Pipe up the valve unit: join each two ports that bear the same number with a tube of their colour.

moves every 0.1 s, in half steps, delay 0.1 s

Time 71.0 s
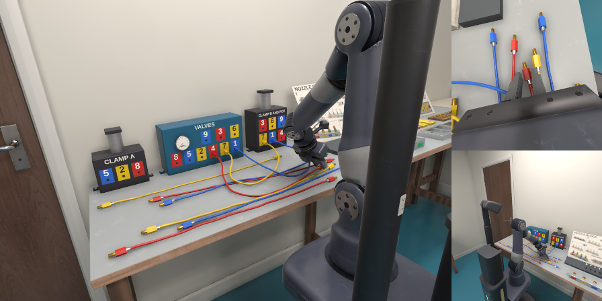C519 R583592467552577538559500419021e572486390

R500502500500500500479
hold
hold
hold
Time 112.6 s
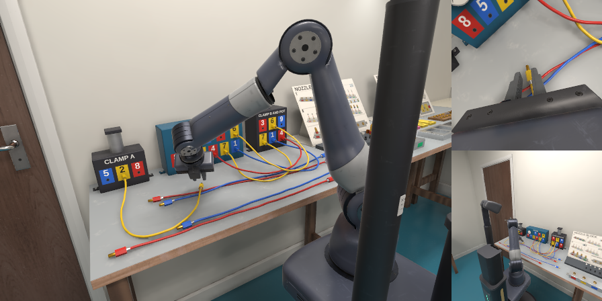C519 R473585444501577564600500499021e541493388

hold
R503510501
R503522501501502502500
R503528501
R503528501
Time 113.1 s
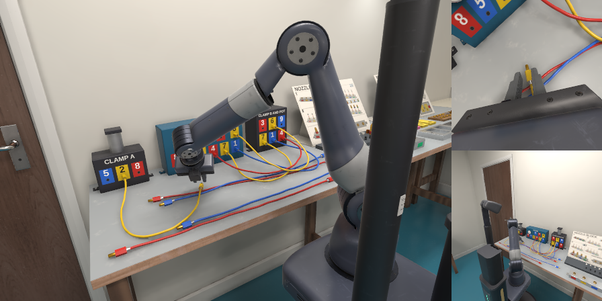C519 R473588444501576565600500498021e539494388

R503524501
R503516501
R503508501498500501500
hold
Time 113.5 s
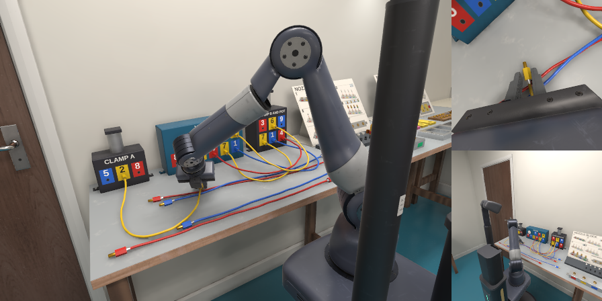C519 R474593444501576565600500498021e537495389

hold
hold
R502498499500500500479
hold
hold
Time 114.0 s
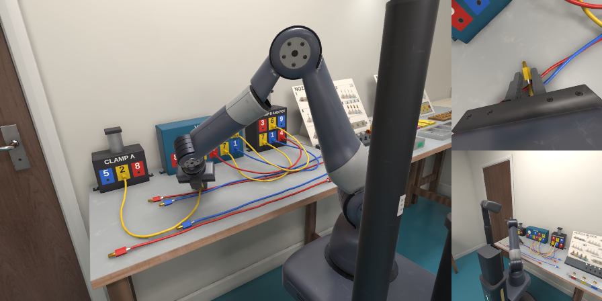C519 R474593444501577564600500498016e537495389

hold
R503486501
R502460503500496500500
R504428516503486501500
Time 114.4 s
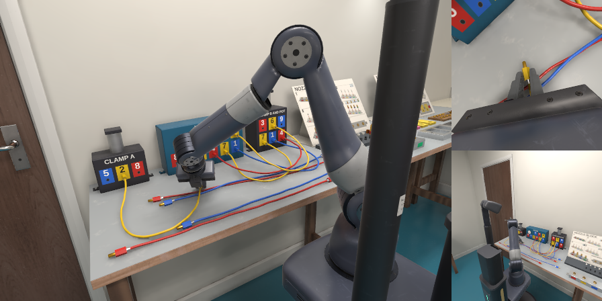C519 R474591444501577564600500498015e537495389

R511406535503472501500
R516416562503462501500
R524450592503456501500
R521494607504456500500
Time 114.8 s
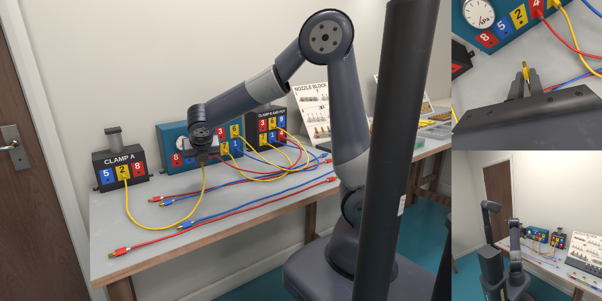C519 R476574454486576564598501521015e551490388

R512530608505462502500
R499548590504472503500
R492550564501486502500
R491536537500496500500
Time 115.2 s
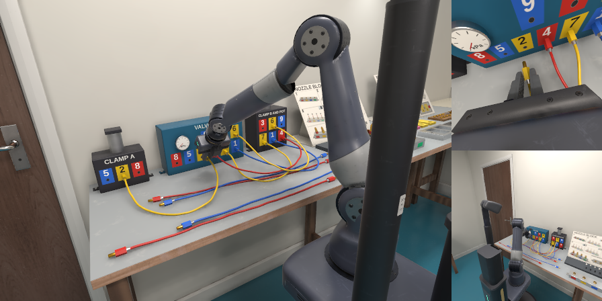C519 R478581476470574560590501544015e553491396

R494518515
hold
hold
hold
hold
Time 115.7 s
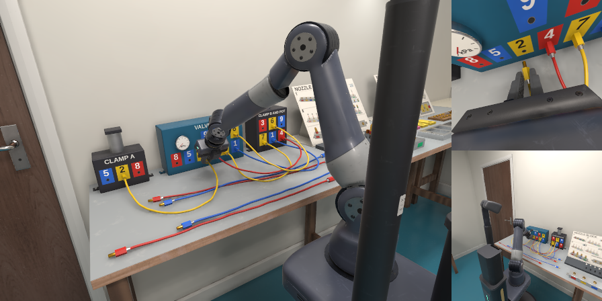C519 R477584479470574560589500545015e549493401

R502498508500498500500
R502498515
R499498519
R498498517
R497498515
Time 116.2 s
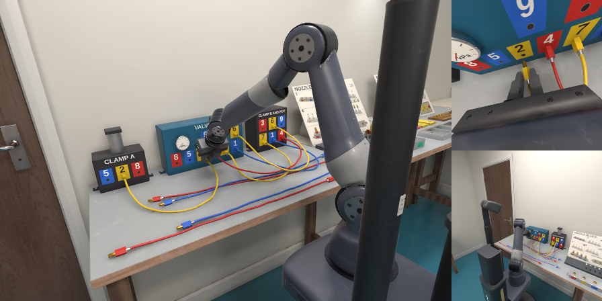C519 R476584482469574559589500546015e548493402

R496498514
R497500511
R495498512
R494498515
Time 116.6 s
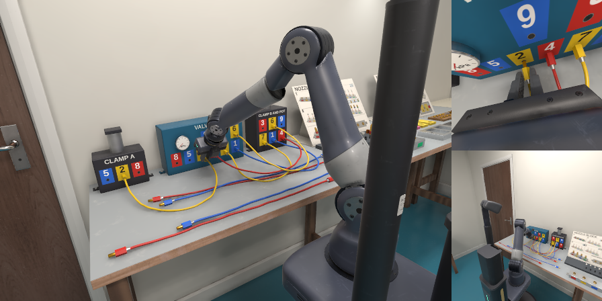C519 R475584485469574559589500546015e547494404

R494498517
R490498524
R486498528
R485498531
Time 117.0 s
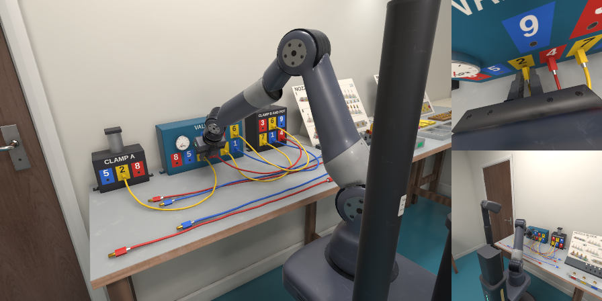C519 R474584487470575559589500546015e546495406

R483498535
hold
R489498525
R493498516
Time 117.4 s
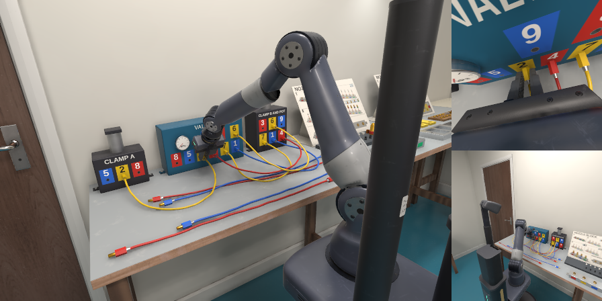C519 R473584488471577557589500546014e544496407

R497498506
R502498499
R507498492
R507498492
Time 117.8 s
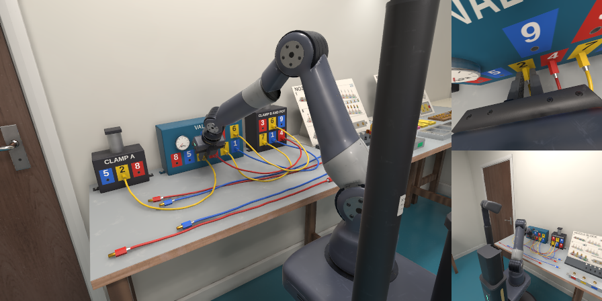C519 R473584489469575559589501546014e545496406

hold
hold
R506498494499500498518
R504498495
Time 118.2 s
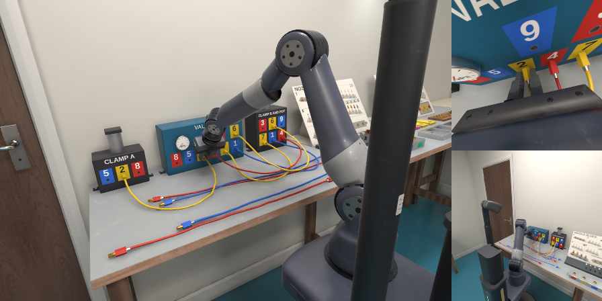C519 R473584489469574560589501546014e545495406

R503496496
R502494499
R510476490
R523452480500502500500
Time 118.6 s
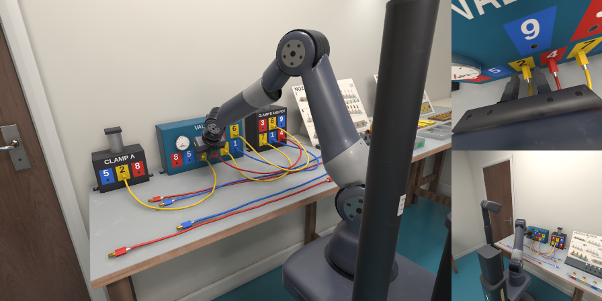C519 R474584488469575559589500546032e546495405

R553432475500510500500
R581424478500522500500
R605434487500530500500
R620446497500536500500
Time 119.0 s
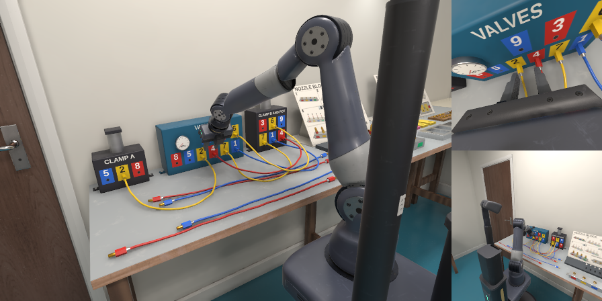C519 R487569483476574562593500536032e560488394

R627460507497540499500
R632470511497544499500
R636478514499548498500
R636482514499552498500
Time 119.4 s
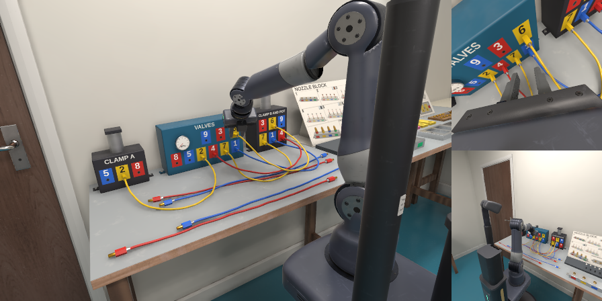C519 R511561483493575566599501510032e569486387

R638488517499554498500
R636494518500554500500
R637502520500554500500
R637508520499552498500
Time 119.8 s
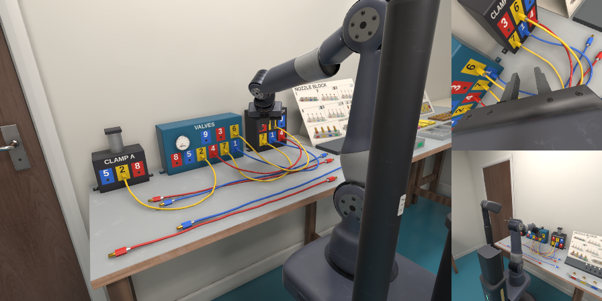C519 R544559487521576562594501467032e574486383

R635516521497550499500
R629524522498548501500
R627538523499546498500
R617550522499540498500
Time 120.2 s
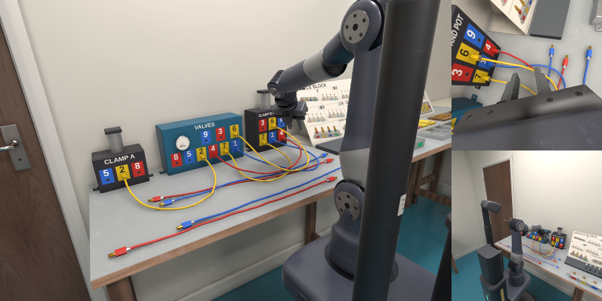C519 R570562491539577551579501439032e573486387

R603570521500534500500
R584584520500528500500
R555582517500518500500
R529564511500510500500
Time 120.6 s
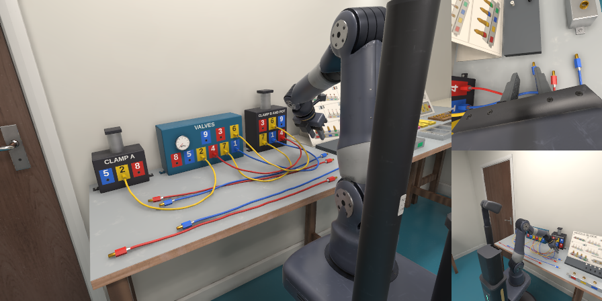C519 R592576495551577539560500420032e573488400

R512536505
R503512501
hold
hold
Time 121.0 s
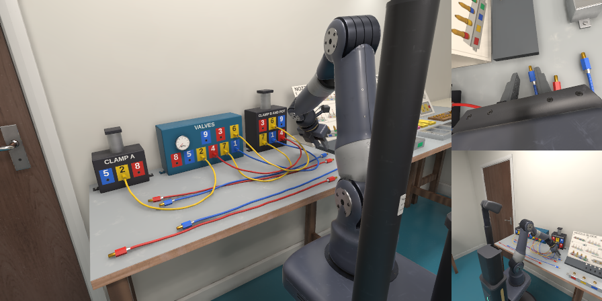C519 R596585497553577537557500418032e573490407

R503510496
R502522492500502500500
R502532492
R502532495499502498500
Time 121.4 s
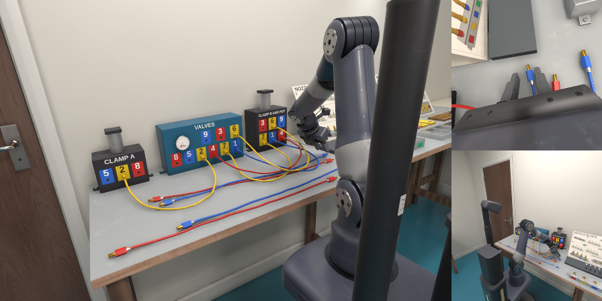C519 R596588496553577536556500417032e573491408

R503528496
R501520497
hold
R500502500
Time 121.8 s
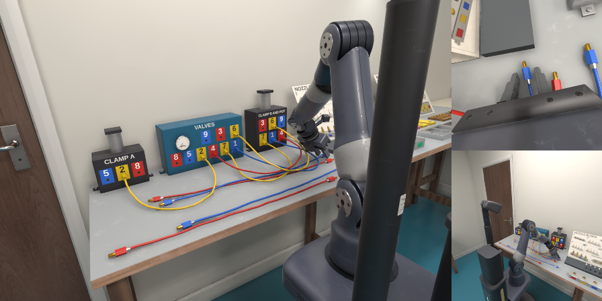C519 R596594495554576535555499417032e572492412

hold
hold
R502498499500500500468
hold
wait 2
